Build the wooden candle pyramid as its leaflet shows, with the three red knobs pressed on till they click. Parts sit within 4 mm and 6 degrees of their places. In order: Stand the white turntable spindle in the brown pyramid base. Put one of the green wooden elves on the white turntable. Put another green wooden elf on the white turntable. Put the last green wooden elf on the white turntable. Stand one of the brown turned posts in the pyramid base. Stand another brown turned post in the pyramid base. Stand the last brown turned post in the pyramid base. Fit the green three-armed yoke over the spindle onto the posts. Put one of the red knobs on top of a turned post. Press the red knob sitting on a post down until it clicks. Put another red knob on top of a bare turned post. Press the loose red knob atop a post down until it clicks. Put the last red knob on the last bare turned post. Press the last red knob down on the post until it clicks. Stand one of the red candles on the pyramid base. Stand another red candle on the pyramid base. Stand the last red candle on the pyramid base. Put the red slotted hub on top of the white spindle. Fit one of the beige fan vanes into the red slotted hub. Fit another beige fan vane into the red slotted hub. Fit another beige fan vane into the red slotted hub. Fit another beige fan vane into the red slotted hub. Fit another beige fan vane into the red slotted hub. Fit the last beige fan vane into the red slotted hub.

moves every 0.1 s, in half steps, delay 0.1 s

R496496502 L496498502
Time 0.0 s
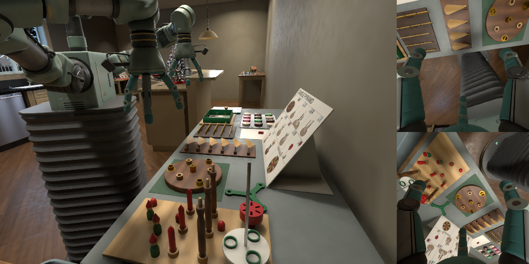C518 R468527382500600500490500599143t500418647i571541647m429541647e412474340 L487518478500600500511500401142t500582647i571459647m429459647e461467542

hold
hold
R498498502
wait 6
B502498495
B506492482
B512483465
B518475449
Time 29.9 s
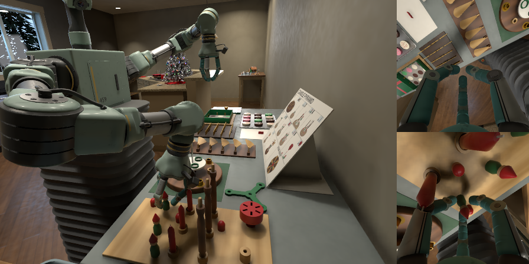C518 R473590371471596498405471492028t500478647i519511647m481511647e441519323 L513518495500600500474500403014t500515647i513492647m487492647e480473556

hold
hold
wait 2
Rt500505500i496497500m505497500
hold
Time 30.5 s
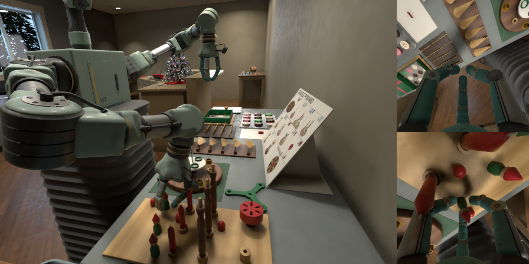C518 R473590371472596498404472492028t500478647i519511647m481511647e441519323 L513518495500600500474500403014t500515647i513492647m487492647e480473556

Rt500505500i496497500
Rt500505500i495498500m505497500
Rt500505500i495498500m505497500
Rt500502499i497498498m504498498
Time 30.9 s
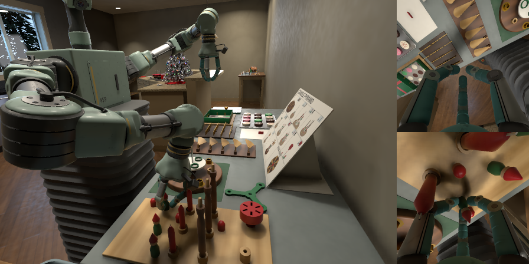C518 R473590371472596498404472492018t500483647i515509647m486508647e441519323 L513518495500600500474500403014t500515647i513492647m487492647e480473556

Rt500505497i493496495m508495495
Rt500508495i489493493m511493492
R498486502
R500466504m510494494
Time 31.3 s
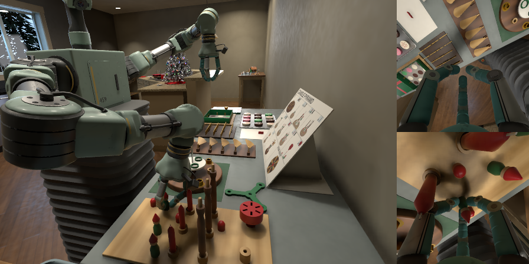C518 R473590371472596498404472492016t500484646i514508646m487507646e441519323 L513518495500600500474500403014t500515647i513492647m487492647e480473556

R511438516500498498500m510495495
R525412529500494498500i489495495
R540392549500484498500
R550382562500474498500
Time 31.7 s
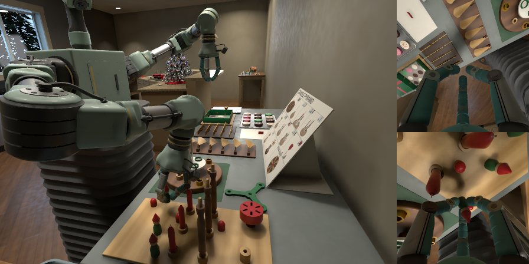C518 R475581373473596497404472491016t500484646i514508646m487508646e445513325 L513517495500600500474500403014t500515647i513492647m487492647e480473556

R557378572500466498500
R559378578500460498500
R557376582500458500500
R551378584500458500500
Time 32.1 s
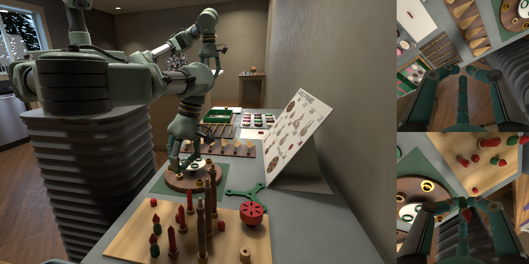C518 R484563384474596492407473474016t500484646i514508646m487508646e456499336 L513518495500600500474500403014t500515647i513492647m487492647e480473556

R545378588500458500500
R538378591500458500500
R530378595500458500500
R524378597500458500500
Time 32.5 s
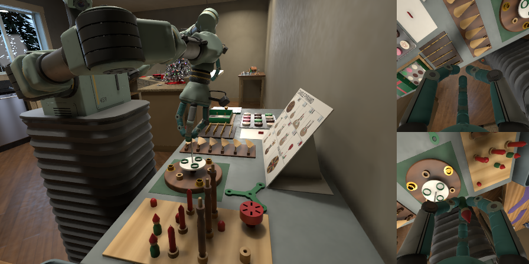C518 R492544398477596487416473453016t500484646i514508646m487508646e464483351 L513518495500600500474500404014t500515647i513492647m487492647e480473556

R520394601500460500500e526418615
R518418607500464502500e527440619
R516474593500472502500
R511544566500482502500
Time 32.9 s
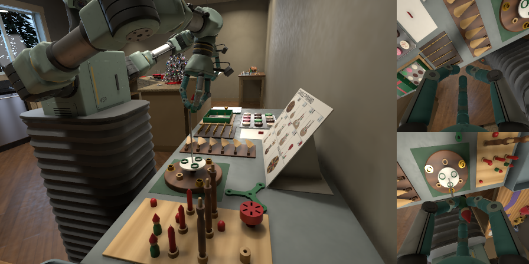C518 R496528414479596482428472437016t500484646i514508646m487508646e468472369 L513518495500600500474500404014t500515647i513492647m487492647e480473556

R505606532
R500640510
R498650500
R496648498500500498500
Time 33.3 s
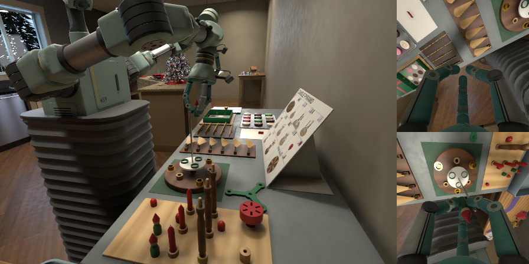C518 R497543420479596480432471433016t500484646i514508646m487508646e473484371 L513518495500600500474500403014t500515647i513492647m487492647e480473556

R496634500i490494494e518604499
R496612500
R496588500
R496564498
